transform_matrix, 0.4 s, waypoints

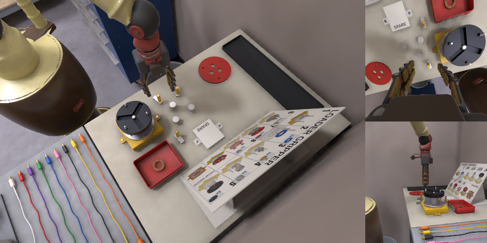R 559 134 139, 0 -1 -100, -65 -76 1, 69. Base. Camera 851 -189 784, -23 35 -91, 89 45 -5
matrix: 0.760 -0.650 0.001 0.559 -0.650 -0.760 -0.009 0.134 0.007 0.006 -1.000 0.139; gripper: 0.069
base: 0.000 0.000 0.000

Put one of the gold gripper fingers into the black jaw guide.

matrix: 0.627 -0.779 0.009 0.576 -0.779 -0.627 -0.004 0.195 0.009 -0.005 -1.000 0.114; gripper: 0.024
